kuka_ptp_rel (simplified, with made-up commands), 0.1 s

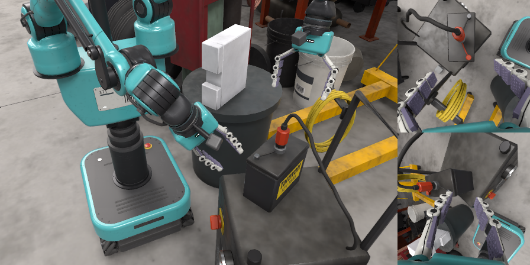R joints -14 53 116 34 82 12, 691 138 929, 0 58 -82, 0 -82 -58, 50. L joints 27 33 114 15 87 -81, 606 392 983, 17 -21 -96, -81 -59 -1, 116. Torso joints 123. Camera 1161 -131 1445, -71 30 -64, 40 92 0

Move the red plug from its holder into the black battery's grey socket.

R: PTP_REL {A1 0.07, A2 0.04, A3 -0.17, A4 0.05, A5 0.08, A6 -0.10}
R: GRIP(89.7)
L: PTP_REL {A1 0.02, A2 0.01, A3 -0.06, A4 0.00, A5 0.00, A6 -0.02}
